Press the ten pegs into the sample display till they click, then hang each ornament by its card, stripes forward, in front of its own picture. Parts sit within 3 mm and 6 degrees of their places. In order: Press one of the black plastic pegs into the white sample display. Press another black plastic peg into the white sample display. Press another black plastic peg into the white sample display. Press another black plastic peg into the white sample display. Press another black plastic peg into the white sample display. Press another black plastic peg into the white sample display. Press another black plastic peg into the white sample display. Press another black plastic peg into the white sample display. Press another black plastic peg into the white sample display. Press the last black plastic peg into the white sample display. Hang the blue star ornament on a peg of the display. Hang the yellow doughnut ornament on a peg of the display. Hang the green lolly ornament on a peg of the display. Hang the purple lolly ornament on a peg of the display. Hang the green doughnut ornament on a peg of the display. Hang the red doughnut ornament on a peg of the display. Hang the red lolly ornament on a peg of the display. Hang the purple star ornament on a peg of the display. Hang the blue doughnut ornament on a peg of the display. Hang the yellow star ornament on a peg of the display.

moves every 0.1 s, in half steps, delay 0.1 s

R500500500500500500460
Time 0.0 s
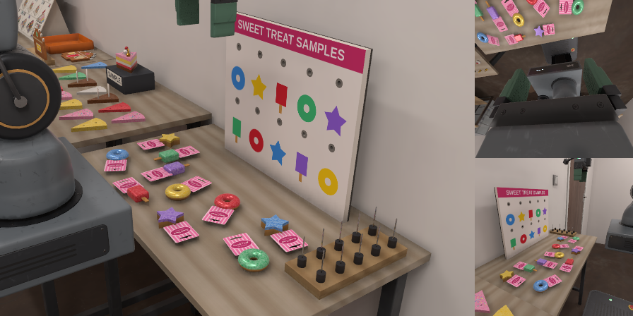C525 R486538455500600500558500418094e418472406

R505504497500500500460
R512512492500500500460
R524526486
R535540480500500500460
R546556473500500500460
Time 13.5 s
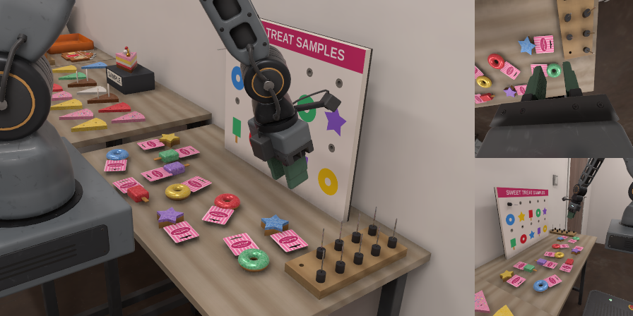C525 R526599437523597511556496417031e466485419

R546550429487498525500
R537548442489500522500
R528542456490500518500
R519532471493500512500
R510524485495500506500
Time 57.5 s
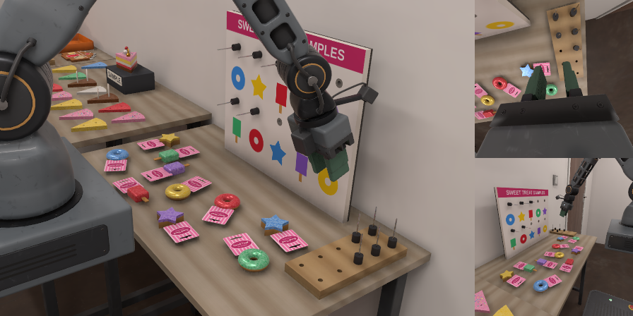C525 R545599444527596511556494417031e475493422

R549560453486498533500
R538554464487498528500
R522542477489500520500
R511530486493500512500
R505516494
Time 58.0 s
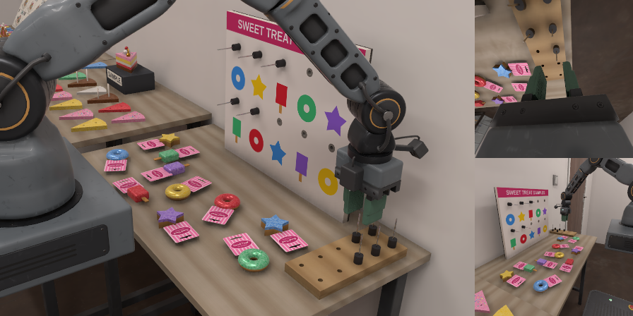C525 R555612433502600501557500418031e490510421

R501504498499500502500
hold
hold
R502514501
R502530501
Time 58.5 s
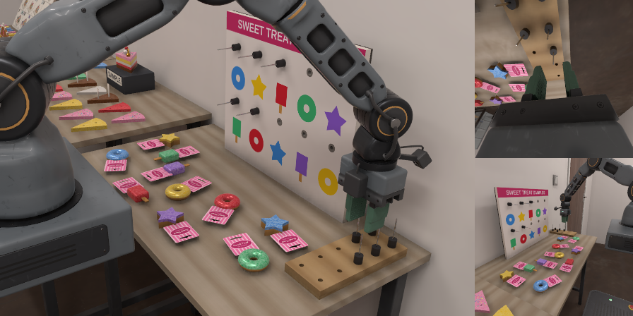C525 R555614433500600500557500418031e490511422

R499554502
R499568502
R498570499
R501558498
R500538500
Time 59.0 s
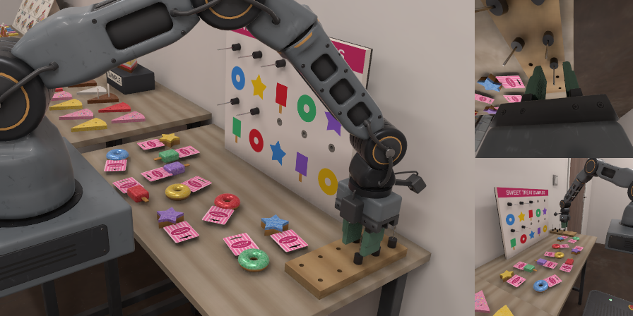C525 R555629433500600500557500418031e495521423

R500520500
R500506500
hold
R500500500500500500468
hold
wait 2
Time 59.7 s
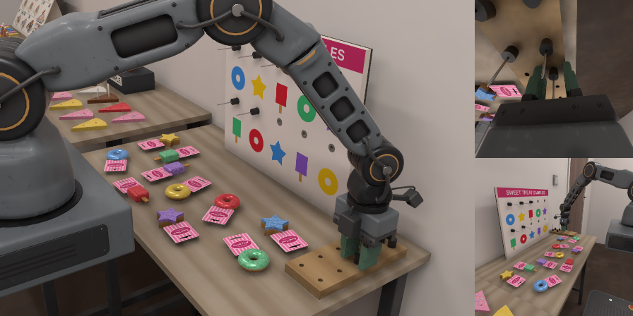C525 R555633433500600500557500418031e496523423

hold
hold
hold
hold
hold
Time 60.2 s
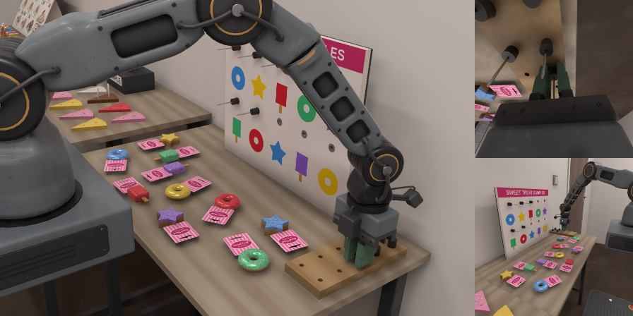C525 R555633433500600500557500418014e496523423

R500494500
R500486500
R497472503503500497500
R494462511505500491500
R488452521507500482500
R479448532509500476500
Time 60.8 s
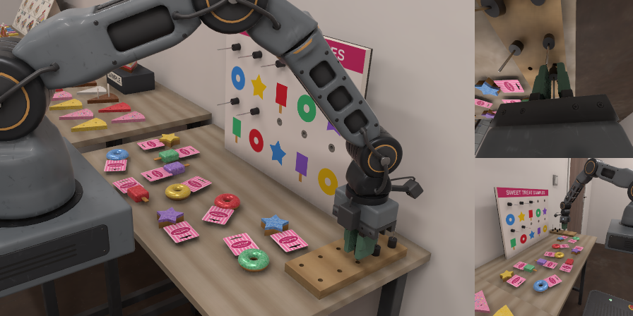C525 R554627435505600502557499418014e492515423

R470448545511502470500
R463456555512502466500
R458464561514504465500
R456472562515504466500
R456478562517502467500
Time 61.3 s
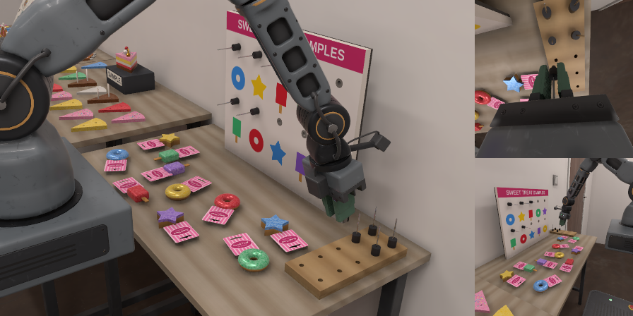C525 R545615448534593512554491416014e480499428

R455480564518502466500
R457480568522500467500
R457482568524498468500
R457484568525498469500
R458486567525498469500
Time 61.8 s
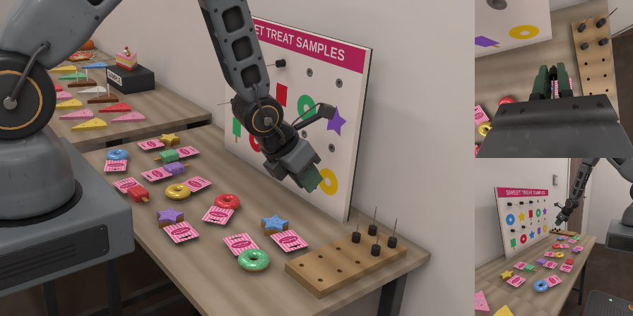C525 R533610466560575527550491414014e472495437

R458486567525496469500
R458486567525494469500
R460486568525494469500
R461486569524494471500
R461486572524492471500
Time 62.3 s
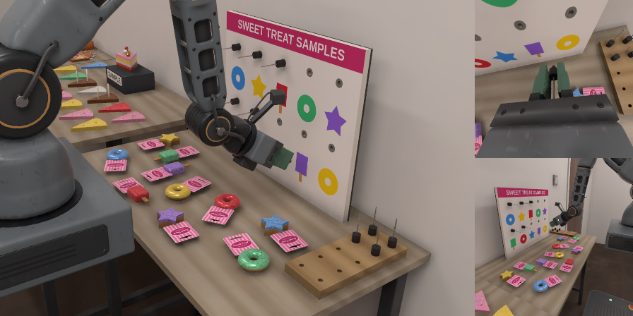C525 R522606484576548544552496415014e469501450

R464486574525490469500
R472488575525492469500
R480488574524494471500
R491488570523494472500
R500490560518496476500
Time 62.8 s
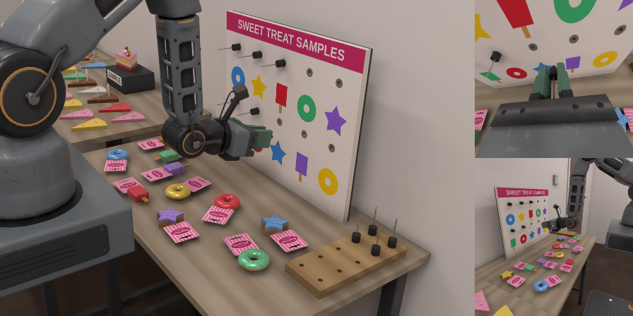C525 R515602504581515556557500418014e465513465

R505494541512498482500
R507498524507500488500
R504500511
hold
R500498500
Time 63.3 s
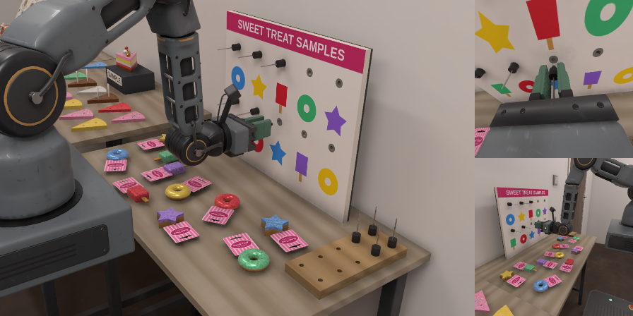C525 R516601512582500558558500418014e465518468

hold
hold
hold
R506500505
R514500509
R517500511
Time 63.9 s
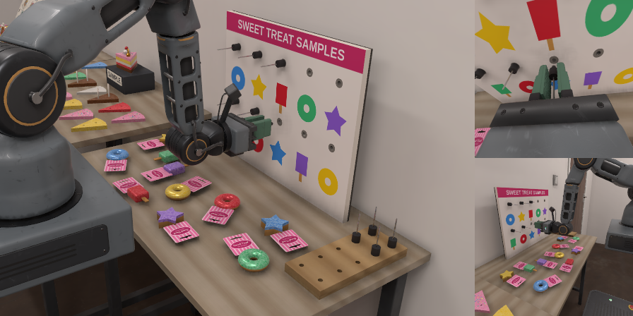C525 R517601512582500558558500418014e465519468

R515500510
R512500510
R512502507
R512502507
R512500507
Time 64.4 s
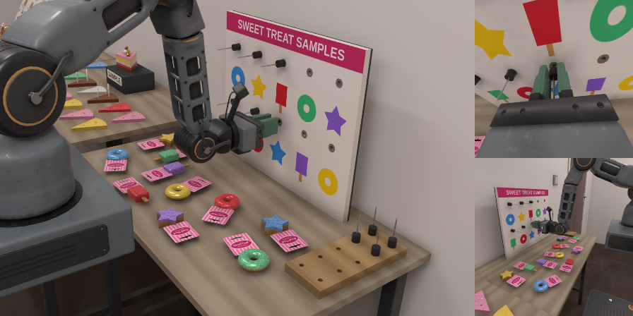C525 R521601515582500558558500418014e466520468

R514500509
R517500511
R518500512
R519500515
R514500511
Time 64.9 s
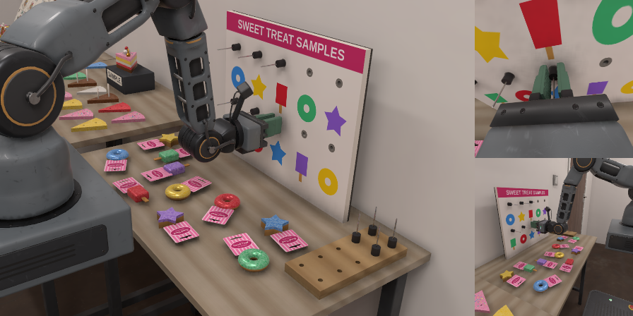C525 R523601516582500558558500418015e467520468

hold
hold
R506498505
R502498501502500501517
R500498500
R500498500501500498500
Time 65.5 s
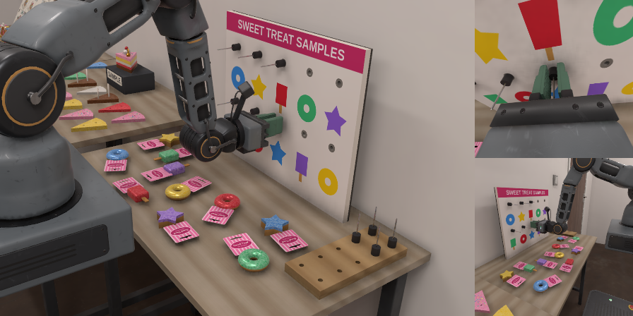C525 R523601516582501558558500418014e467520468

hold
R500502500
hold
R498500499
R492500494
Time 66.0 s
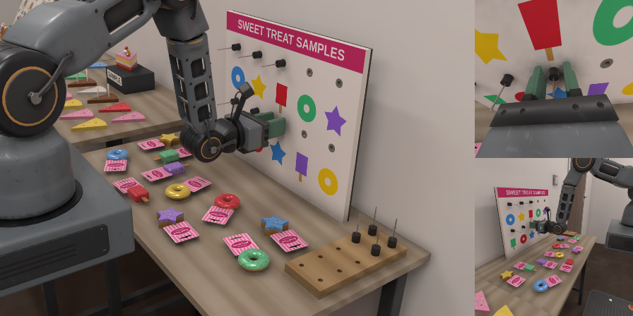C525 R523601516582500558558500418031e467520468

R483500489
R471498479499500502500
R459500468496498505500
R452502458494496511500
R451502452489496517500
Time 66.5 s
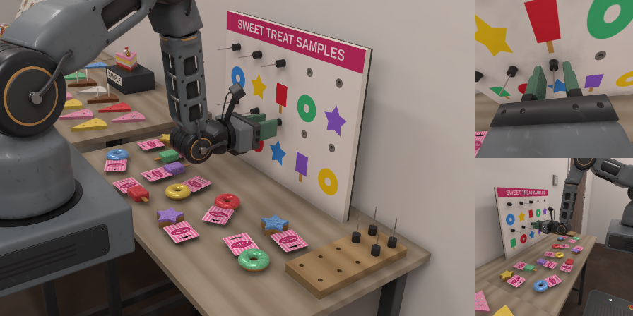C525 R515601511581503559559500419031e464516467

R459502443485498521500
R471502437481500526500
R491502436479502529500
R508502434477504528500
R524500434477506528500
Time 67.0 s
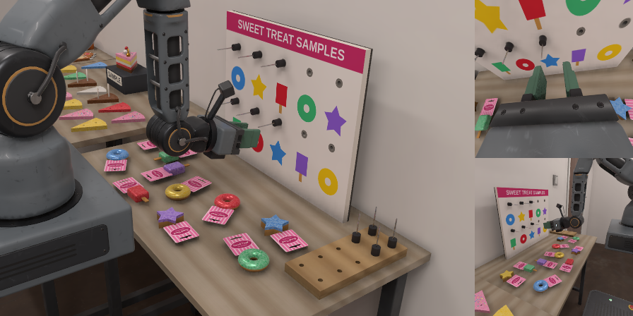C525 R508602495577529556559500419031e463502457

R534500437477508528500
R541500443477508528500
R547500446474508528500
R551500451476506526500
R552500452477504528500
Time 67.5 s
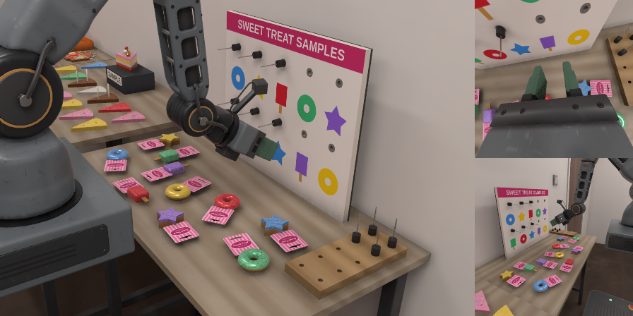C525 R518602479569559542554497416031e464491441

R554502454476504529500
R555502455476502529500
R553504458479502529500
R556504458479502529500
R558504457479500532500
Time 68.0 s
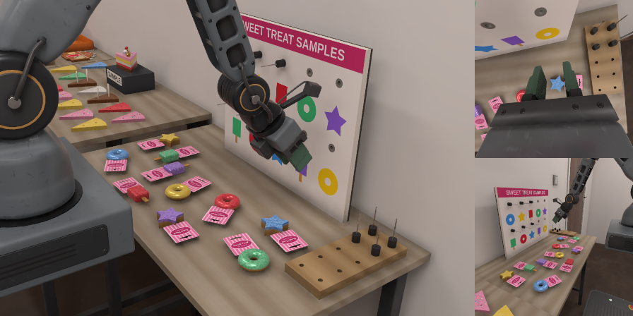C525 R532603467551582526553494416031e468490433

R558506457480498533500
R558510457483498533500
R558514457483498533500
R557520462483498533500
R553528464483498533500
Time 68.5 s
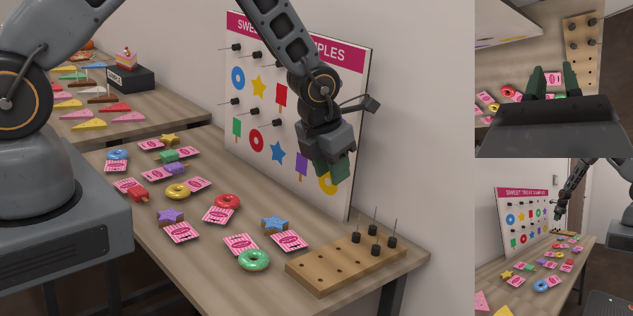C525 R548605456524596512557496418031e480500429

R543532470486500530500
R532532477488500524500
R520526485489500517500
R509520492494500511500
R503510497496500505500
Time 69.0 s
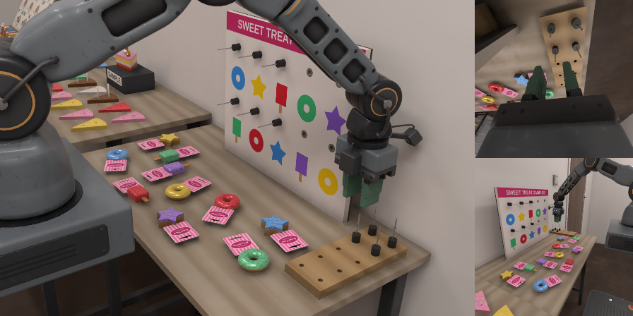C525 R557613450501600501557500418031e490514430

hold
hold
R500514500
R502530501
R500554500
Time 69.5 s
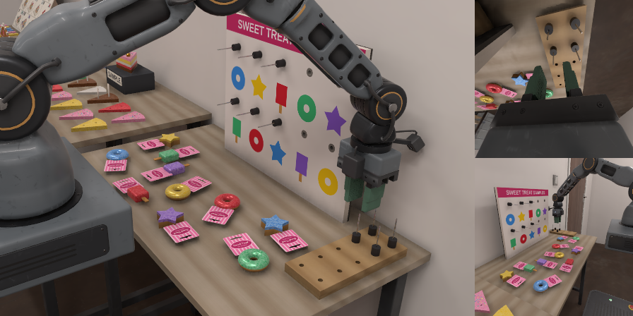C525 R557615449500600500557500418031e492517430

R499570502
R500570500
R500558500
R500538500
R500520500
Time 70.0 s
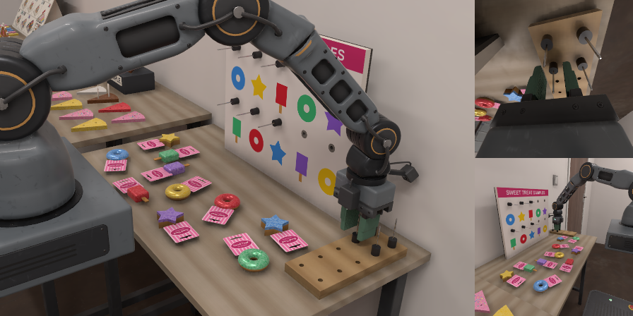C525 R557631449500600500557500418031e495527431

hold
hold
R500500500500500500468
hold
hold
hold
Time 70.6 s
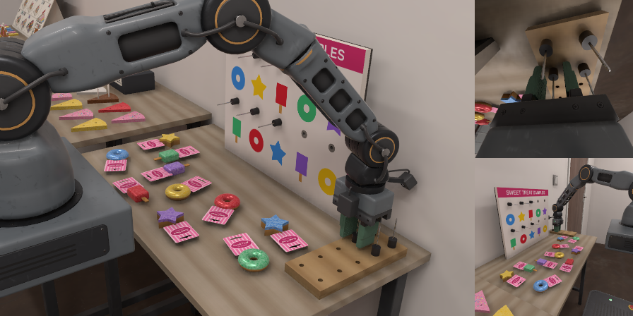C525 R557633449500600500557500418025e496528431

hold
hold
hold
R500494500
R500486500501500498500
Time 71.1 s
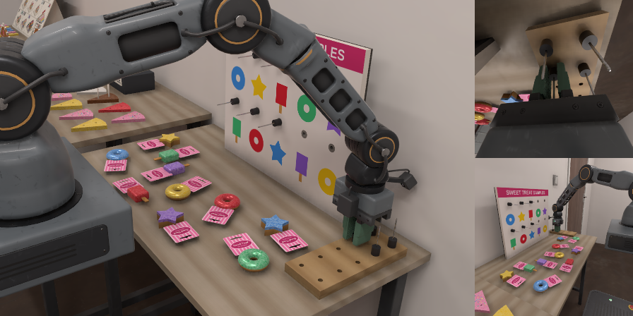C525 R557633449500600500557500418014e496528431

R499470502502500494500
R497458503505500491500
R492446509507500482500
R489438514509500476500
R481434520513502469500
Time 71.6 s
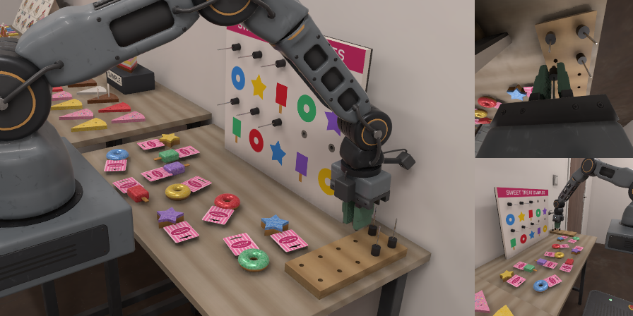C525 R556621451513599505557497418014e490514430

R474436525515502466500
R469438529516502464500
R468442533516502464500
R466446534518502466500
R466448534518502466500
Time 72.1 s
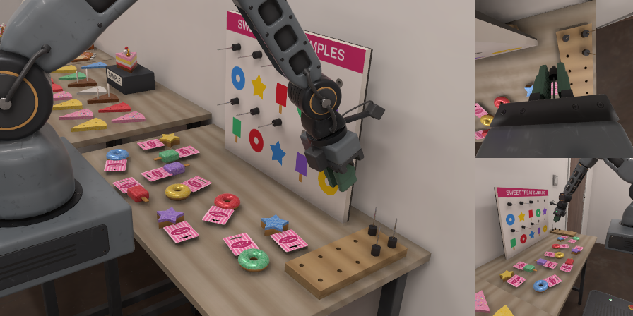C525 R548605459544588518553491416014e476496430

R466450532520502467500
R465450536523500469500
R464452538524500471500
R464452538524498471500
R465454539524496471500
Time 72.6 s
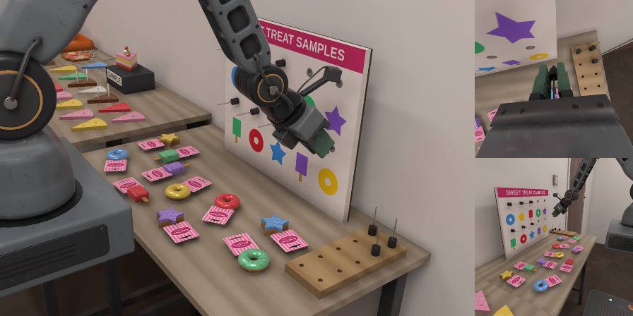C525 R539592469567567533550493414014e465487431

R465454539525496469500
R466454542525496469500
R467452543524494471500
R469454544524494471500
R472454544524492471500
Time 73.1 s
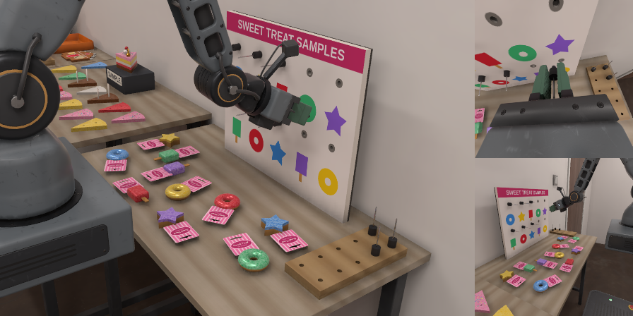C525 R529579480579537548553498415014e459485434

R479456550524492471500
R489458551523492472500
R497466547520494473500
R504474539518496476500
R510484529511498483500
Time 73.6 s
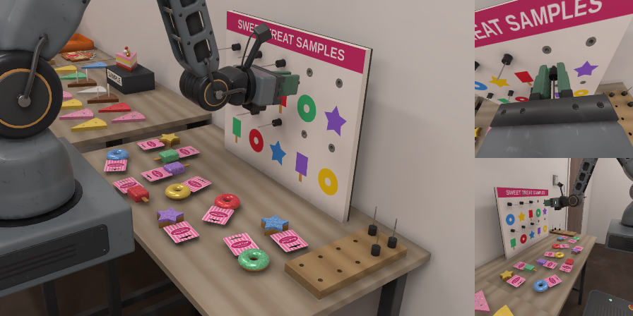C525 R527569492582506557557500418014e460488441

R510490519508498491500
R505496509504500495500
hold
R500500500
hold
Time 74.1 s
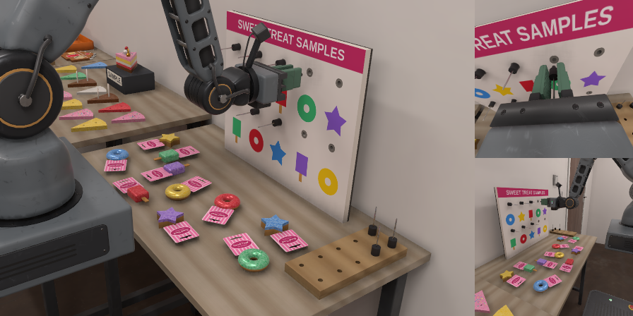C525 R528568495582500558558500418014e461490443

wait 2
R507500504
R514498509
R515498510
R514498509
R514500509
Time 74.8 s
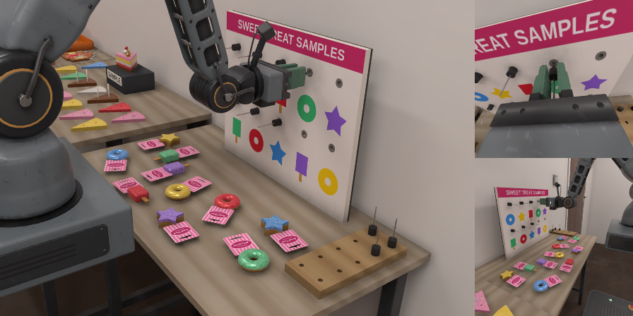C525 R531567496582500558558500418014e462491443

R511500509
R511500509
R511500509
R514500509
R517500511
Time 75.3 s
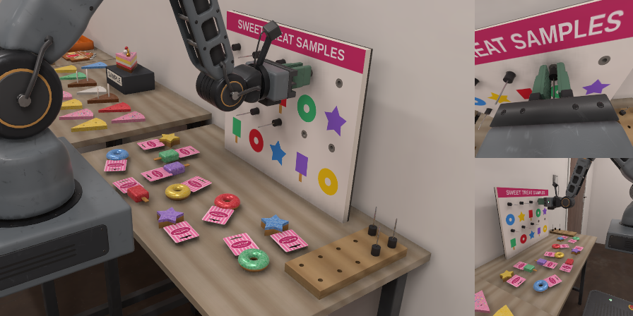C525 R534567498582500558558500418014e463492444

R518500512
R520500514
R515500510501500498500
hold
hold
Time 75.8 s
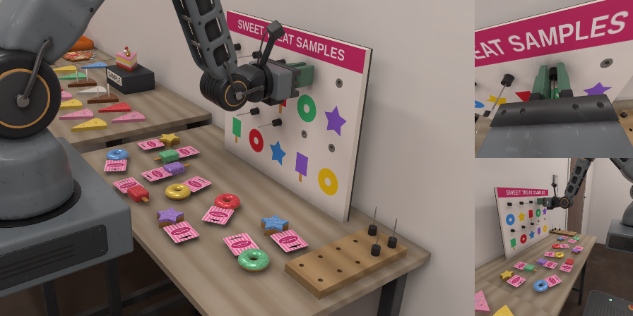C525 R535567499582500558558500418014e464493445

R506500505
R502500501500500500517
R500500500
hold
hold
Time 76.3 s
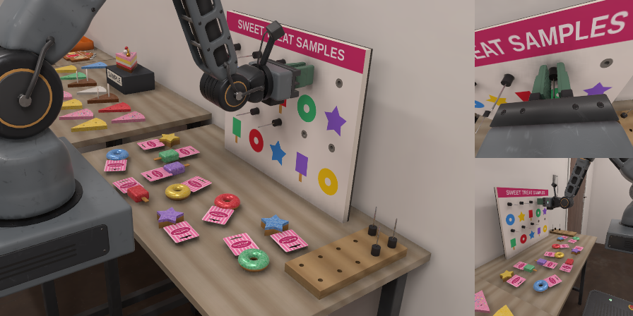C525 R535567499582500558558500418016e464493445

hold
hold
R498500499
R491500492
R480498486
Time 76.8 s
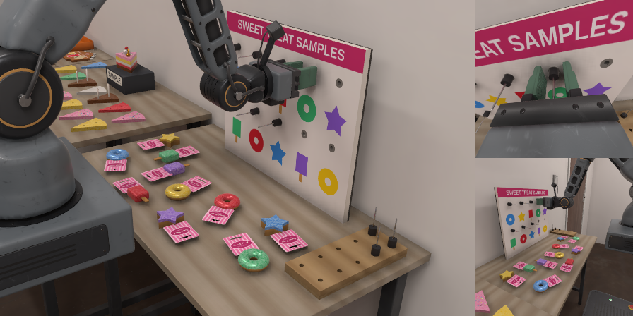C525 R534567499582500558558500418031e464492444

R468500476497500503500
R457502467495500506500
R449506455491500511500
R446508445489500517500
R460514438484502523500
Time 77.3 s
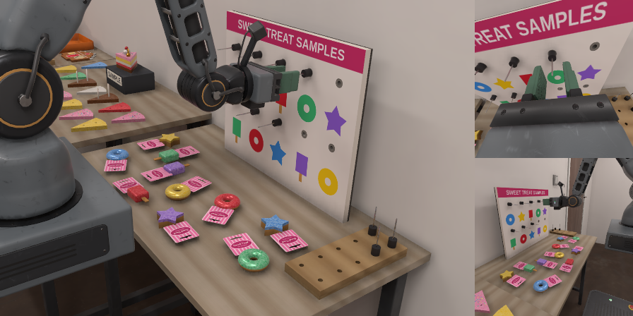C525 R522568489581510557558500418031e457485439

R477522437480506527500
R495526437476508529500
R512530435476510529500
R527532439476510526500
R537532445476510526500
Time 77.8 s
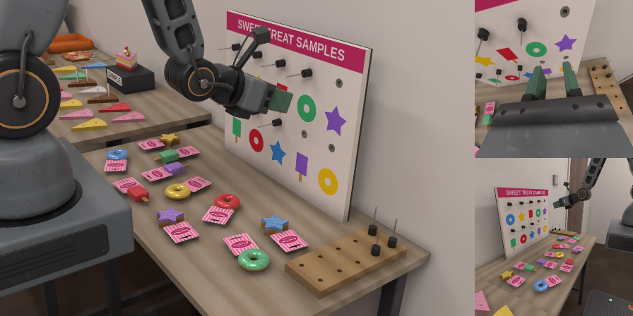C525 R522576472578541546552497415031e452479428

R544532450474508528500
R548534451473508530500
R550534455474506528500
R552534460476504529500
R552532460477504531500
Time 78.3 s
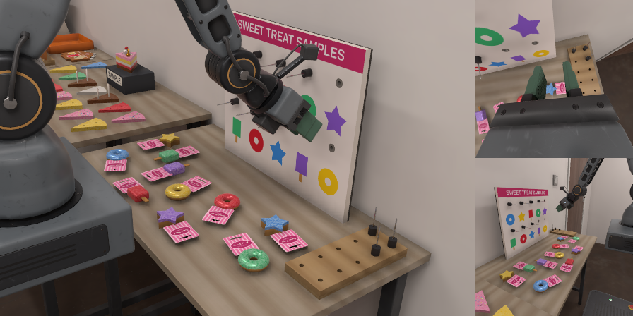C525 R535585460566569530549490413031e457481425

R553534461476502532500
R552534462477500531500
R552536465480498530500
R551536467485498531500
R551538467486498533500
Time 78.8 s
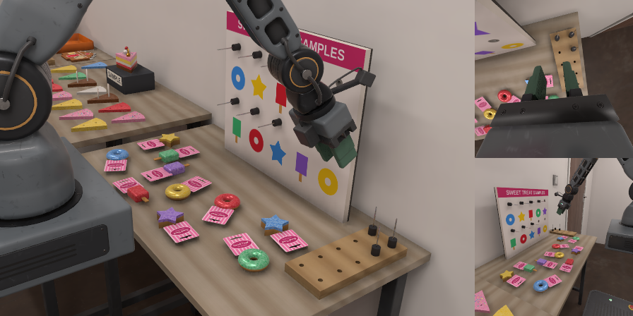C525 R548594450543589515552489416031e470489425

R550540468486498533500
R548542470486498533500
R544546472487498531500
R539550475489498532500
R532550480490498528500
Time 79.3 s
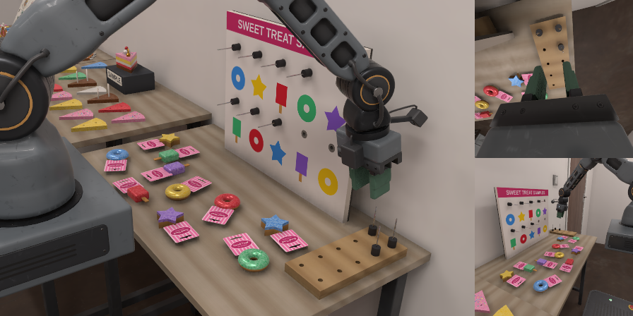C525 R561606442514599505557496418031e487506424

R524544486492498522500
R515532491494500516500
R507520495497500510500
R503510497
hold
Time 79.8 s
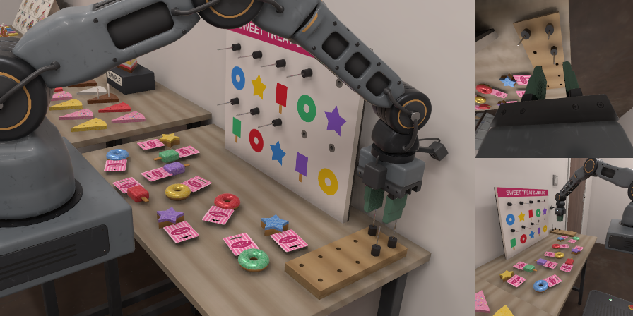C525 R564613440500600500558500418031e494519425

R500500500500500500500
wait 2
R500514500
R500530500
R500554500
R500568500
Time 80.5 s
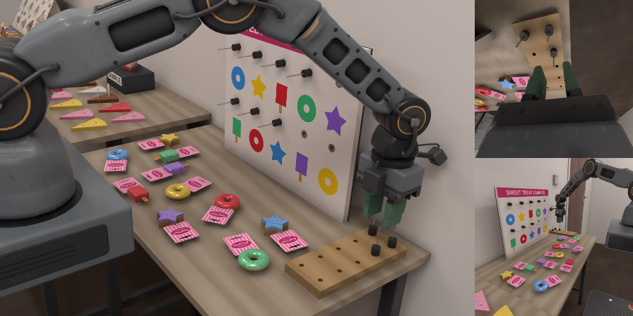C525 R564618440500600500558500418031e495523425

R499570502
R500560500
R500538500
R500520500
R500506500
